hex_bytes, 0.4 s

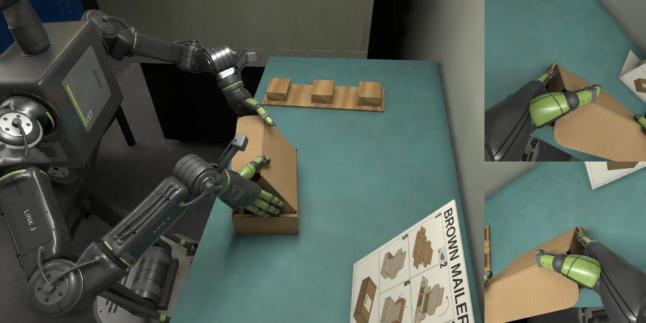R -64 675 647, 2 47 88, 65 66 -37, 83, tips 77 52 99, 26 147 93, 5 154 101, -17 146 96, -24 37 54. L -54 676 776, -10 47 -88, -68 -68 -28, 86, tips 88 -48 95, 28 -144 96, 4 -154 102, -17 -145 98, -24 -37 54. Base. Camera 1690, -8 69 72, 99 11 0

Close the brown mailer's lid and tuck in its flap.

6F68237DA7087956AD2AD80080080080E8067F28017F780C80080080080080080070C7C57E08C17589834AA7D67BE7E07E280D8137FE7FC7EE800800800800800800800800800
